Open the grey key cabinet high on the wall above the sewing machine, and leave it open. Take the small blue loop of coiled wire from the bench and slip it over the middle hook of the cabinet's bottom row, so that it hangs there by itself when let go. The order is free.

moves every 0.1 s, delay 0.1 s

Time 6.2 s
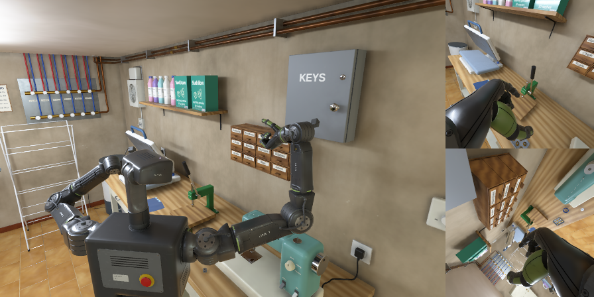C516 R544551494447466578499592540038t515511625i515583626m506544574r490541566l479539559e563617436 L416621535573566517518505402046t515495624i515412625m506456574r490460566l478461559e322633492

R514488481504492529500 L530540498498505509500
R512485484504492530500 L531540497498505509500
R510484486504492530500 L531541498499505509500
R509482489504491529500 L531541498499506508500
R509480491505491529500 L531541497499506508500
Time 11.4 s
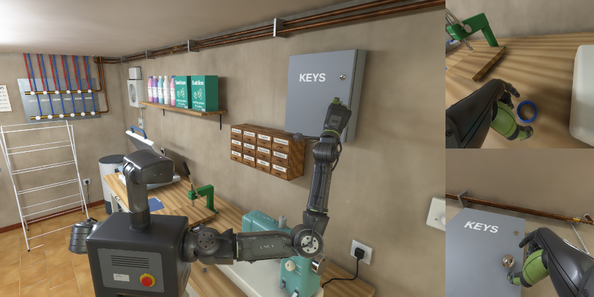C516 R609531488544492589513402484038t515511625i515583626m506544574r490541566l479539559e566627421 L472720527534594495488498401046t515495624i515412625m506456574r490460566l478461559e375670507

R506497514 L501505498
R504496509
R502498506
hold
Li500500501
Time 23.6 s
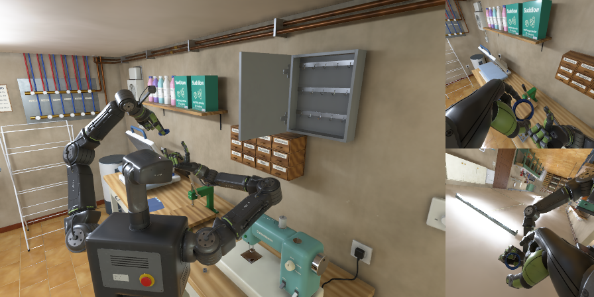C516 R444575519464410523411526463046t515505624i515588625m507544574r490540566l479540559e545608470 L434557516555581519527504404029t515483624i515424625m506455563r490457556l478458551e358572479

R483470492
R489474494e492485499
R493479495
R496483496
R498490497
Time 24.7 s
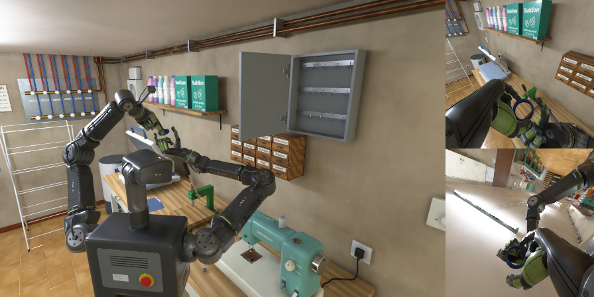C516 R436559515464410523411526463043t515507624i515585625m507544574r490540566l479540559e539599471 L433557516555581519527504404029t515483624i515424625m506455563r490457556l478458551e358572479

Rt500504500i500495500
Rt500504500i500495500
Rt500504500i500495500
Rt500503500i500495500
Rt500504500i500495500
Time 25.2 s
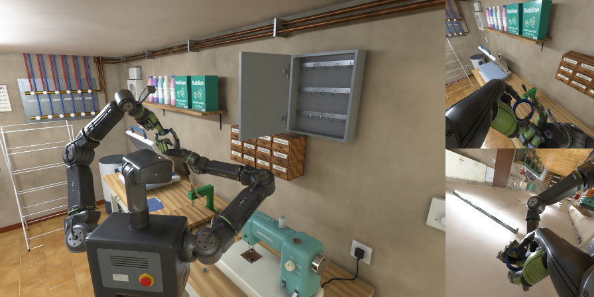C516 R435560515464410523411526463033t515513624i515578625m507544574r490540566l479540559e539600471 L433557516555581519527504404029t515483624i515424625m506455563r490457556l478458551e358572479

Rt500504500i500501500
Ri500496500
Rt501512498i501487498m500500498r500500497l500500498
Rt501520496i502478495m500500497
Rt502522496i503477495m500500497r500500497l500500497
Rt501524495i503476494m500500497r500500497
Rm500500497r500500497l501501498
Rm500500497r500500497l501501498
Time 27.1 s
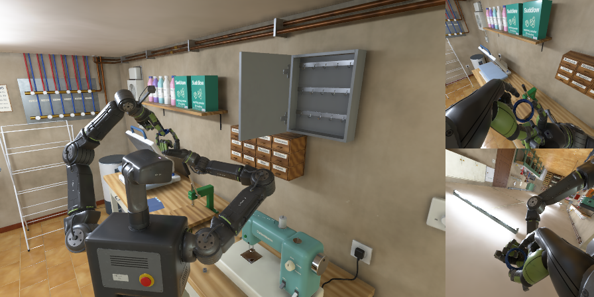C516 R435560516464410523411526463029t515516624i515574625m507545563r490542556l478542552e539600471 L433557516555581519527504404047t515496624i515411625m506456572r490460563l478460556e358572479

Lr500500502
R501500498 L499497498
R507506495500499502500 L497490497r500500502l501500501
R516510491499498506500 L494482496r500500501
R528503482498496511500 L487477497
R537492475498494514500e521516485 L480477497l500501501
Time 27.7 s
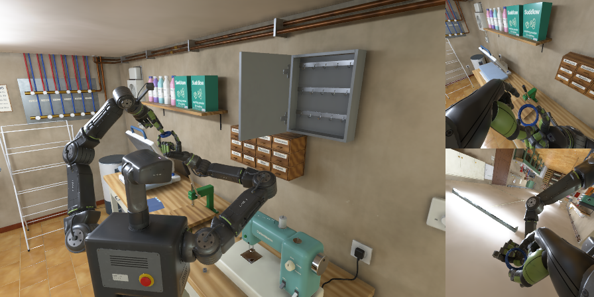C516 R439563514467408523411522461029t515516624i515574625m507545563r490543556l478542551e542603471 L432553515555581519527504404046t515495624i515411625m506457574r490460566l479460559e360570478

R541486473497494516500e520514482 L472484499
R541483473497493518500e519514482 L464491501
R541483475497493518500e517515482 L461495503500500500500
R541483477497493517500e516514481 L463496503
R543483479497493518500e514512481 L472496502
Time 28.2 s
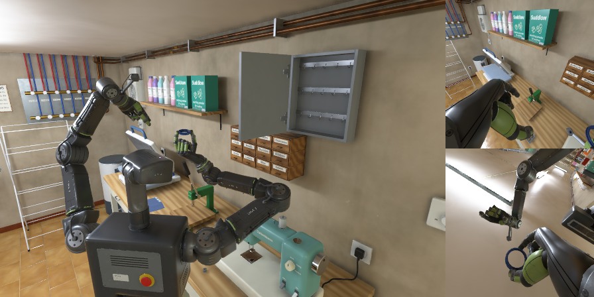C516 R462556501493404527414492450029t515516624i515574625m507545563r490543556l478542551e553611461 L417545516555581519527504404046t515495624i515411625m506457574r490460566l478461560e353570475

R546484480497493518500e513512480 L482497500
R547486480497493518500e512511479 L492499499
R548486481497492518500e511511479 L498499498
R548487484497492519500e510509479
R548488486497493519500
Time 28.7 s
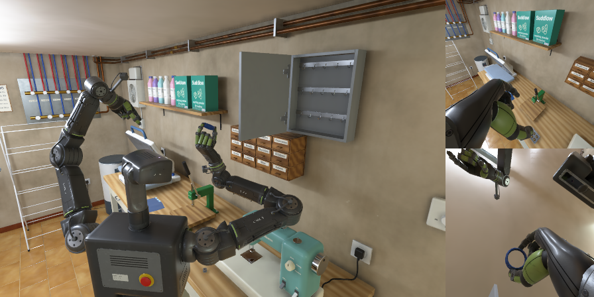C516 R489548490521408534429462441029t515516624i515574625m507545563r490543556l478542551e560618449 L408545517555581519527504404046t515495624i515411625m506457574r490460566l478461560e349572474

R548489487497492519500
R548491489497492518500
R548492491496492518500 L499499499
R549492492496492519500
R550493494496492519500
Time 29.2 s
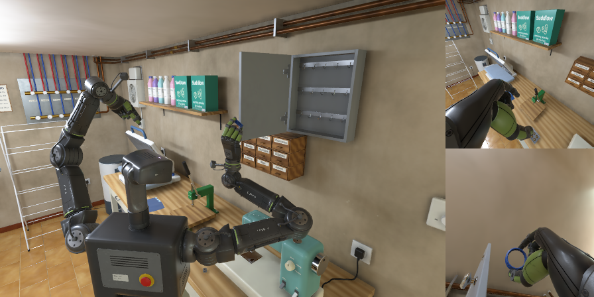C516 R517544485545423545456437436029t515516624i515574625m507545563r490543556l478542551e565624436 L408545517555581519527504404046t515495624i515411625m506457574r490460566l478461560e349572474

R551495496496492519500
R551496498496492519500
R551496500496492520500
R550497502496492520500
R550498504496492519500
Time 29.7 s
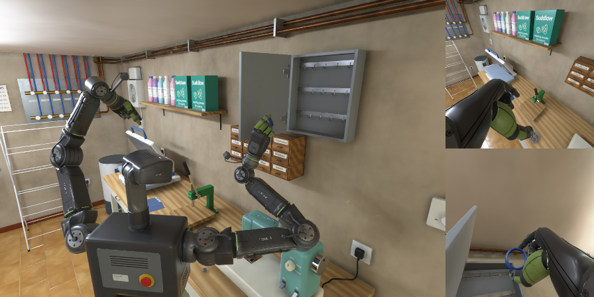C516 R547542484561446558493423437029t515516624i515574625m507545563r490543556l478542551e566628426 L408545517555581519527504404046t515495624i515411625m506457574r490460566l478461560e349572474

R550499506496491519500
R550499508496491519500
R550500511496492519500
R548501514496492518500
R545501516496492517500e499495502
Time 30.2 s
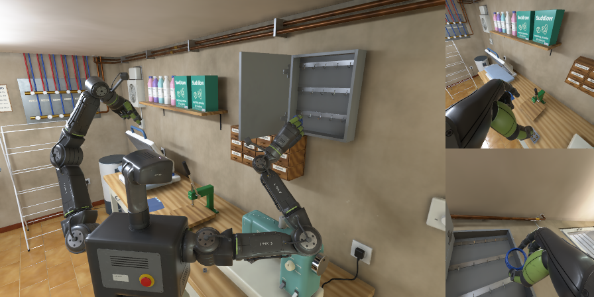C516 R576544489565475572531423444029t515516624i515574625m507545563r490543556l478542551e566629422 L408545517555581519527504404046t515495624i515411625m506457574r490460566l478461560e349572474

R541501517496492515500e499493505
R531500515497495511500e499494506
R519500511498497506500
R507497505
R501498501
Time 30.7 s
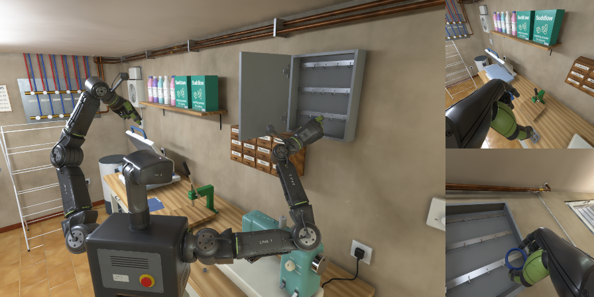C516 R596546497560494580555431454029t515516624i515574625m507545563r490543556l478542551e566626424 L408545517555581519527504404046t515495624i515411625m506457574r490460566l478461560e349572474

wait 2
R498498499
hold
R497498499
R497497499 L498499499
hold
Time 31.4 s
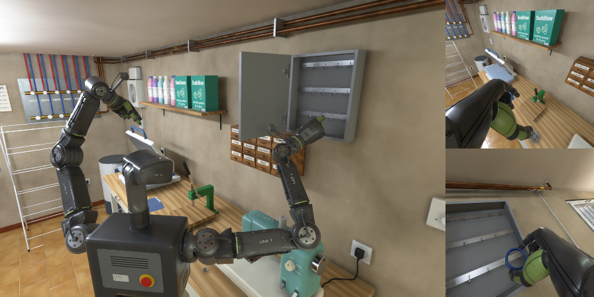C516 R597546498560495580555431454029t515516624i515574625m507545563r490543556l478542551e566626424 L408545517555581519527504404046t515495624i515411625m506457574r490460566l478461560e349572474

R498498499
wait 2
R500499509
R502500520
R503502531
R505502537
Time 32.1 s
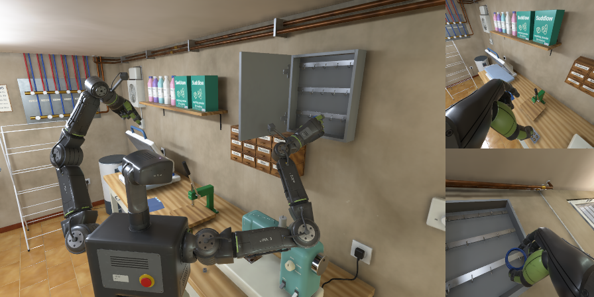C516 R597546502560494580555431454029t515516624i515574625m507545563r490543556l478542551e566625427 L408544517555581519527504404046t515495624i515411625m506457574r490460566l478461560e349572474

R507502538
R509501534
R511500525
R513499518e496493512
R514499513 L498499497
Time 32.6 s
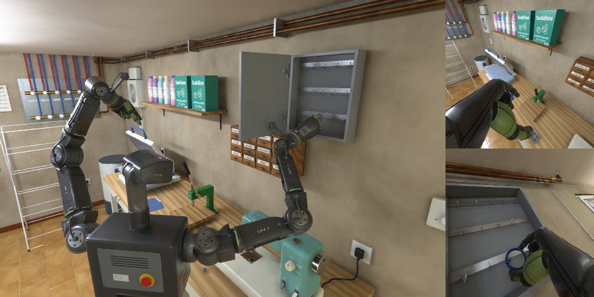C516 R603548521560495580555431454029t515516624i515574625m507545563r490543556l478542551e564621439 L408545517555581519527504404046t515495624i515411625m506457574r490460566l478461560e349572474

R512499510
R509503508
R505506505
R501507501
R499506498
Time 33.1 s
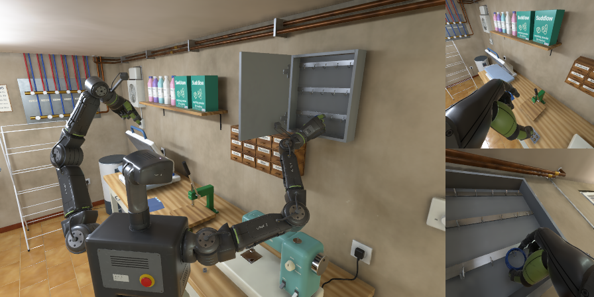C516 R609550528560494580555431454029t515516624i515574625m507545563r490543556l478542551e562620442 L408545517555581519527504404046t515495624i515411625m506457574r490460566l478461560e349572474

R498503498
hold
hold
hold
Rt501518497i502482496
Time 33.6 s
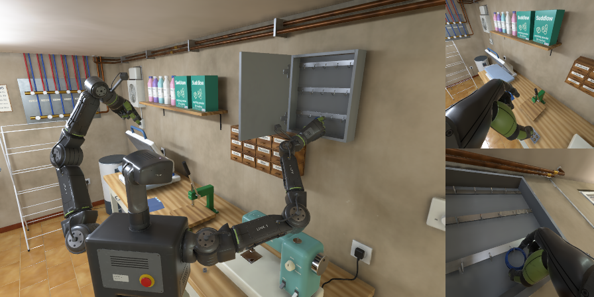C516 R609552527560494580555431454029t515516624i515575625m507545563r490543556l478542551e563621442 L408545517555581519527504404046t515495624i515411625m506457574r490460566l478461560e349572474

Rt500506499i500494499
Rt500499500i500501500
Rt500497500i500503500
Rt500495500i501504500
Rt500487500i501512500m500499505r500500503l501498504
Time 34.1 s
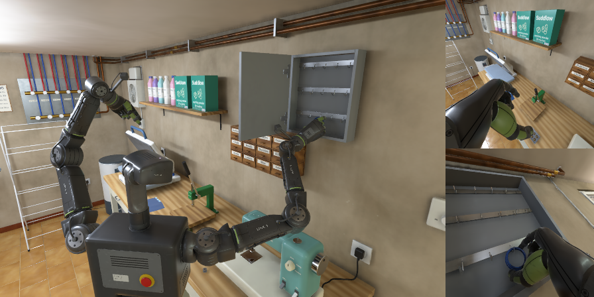C516 R609552528560494580555431454033t515514624i515578625m507545563r490543556l478542551e563621442 L408545517555581519527504404046t515495624i515411625m506457574r490460566l478461560e349572474

Rt499491500m500498507r500499504l500499503
Ri500507500m500499508r500498507l501498506
Rm500500506r500499504
Rm500500504r500500504l500500503
Rm500500503r500500502l500500502
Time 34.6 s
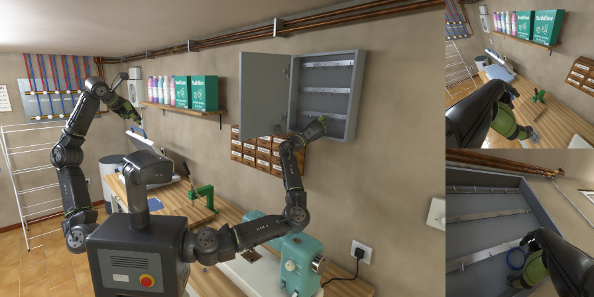C516 R609552528560494580555431454047t515504624i515589625m507544572r490541562l479539557e563621442 L408545517555581519527504404046t515495624i515411625m506457574r490460566l478461560e349572474

Rt501501500r500500502
R497497497r500500502
R491497493r500500502l501500501
R485497487r500499501
R480497480r500499501
R477496475l500500501
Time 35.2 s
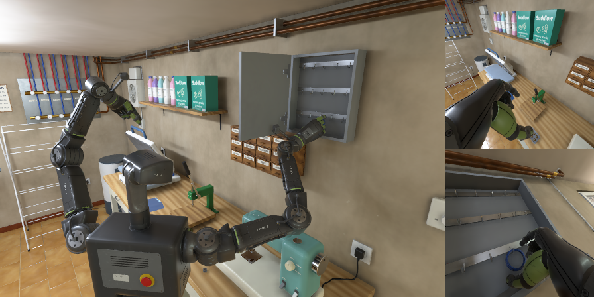C516 R606552525560494580555431454046t515505624i515589625m507544574r490541566l479539559e563621440 L408545517555581519527504404046t515495624i515411625m506457574r490460566l478461560e349572474

R477496469
R478496465
R479497465
R480497468
R484497475
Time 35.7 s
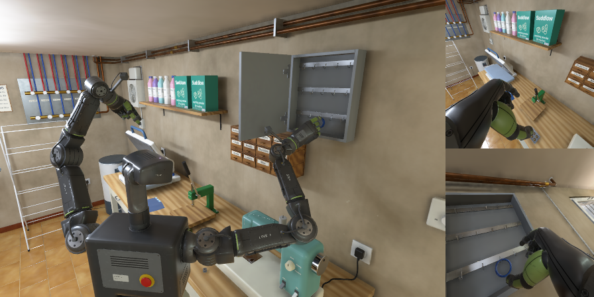C516 R595550509560494580555431454046t515505624i515589625m507544574r490540566l479539560e566625430 L408544517555581519527504404046t515495624i515411625m506457574r490460566l478461560e349572474

R489497483
R494498492
hold
hold
hold
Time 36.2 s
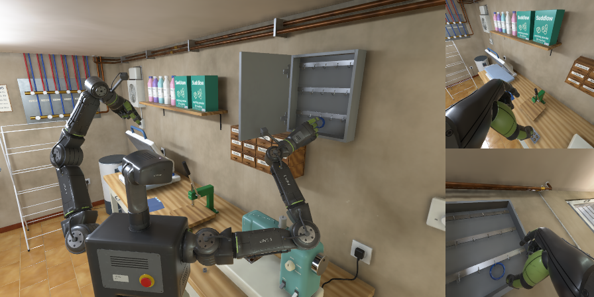C516 R590550501560494580555431454046t515505624i515589625m507544574r490540566l479539560e566627426 L408545517555581519527504404046t515495624i515411625m506457574r490460566l478461560e349572474

hold
hold
hold
hold
hold
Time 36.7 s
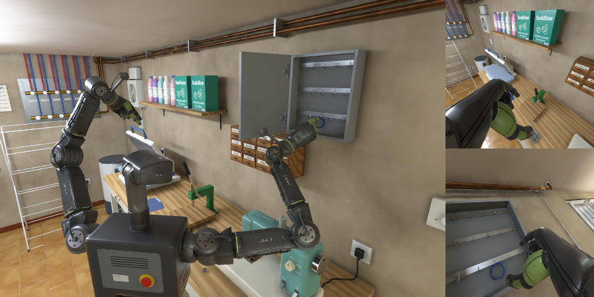C516 R590550501560494580555431454046t515505624i515589625m507544574r490540566l479539560e566627426 L408545517555581519527504404046t515495624i515411625m506457574r490460566l478461560e349572474

hold
hold
hold
hold
hold
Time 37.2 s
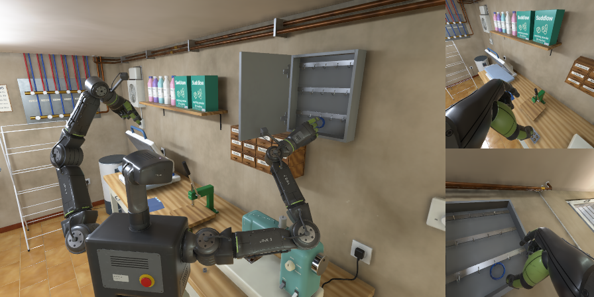C516 R590550501560494580555431454046t515505624i515589625m507544574r490540566l479539560e566627426 L408545517555581519527504404046t515495624i515411625m506457574r490460566l478461560e349572474

done
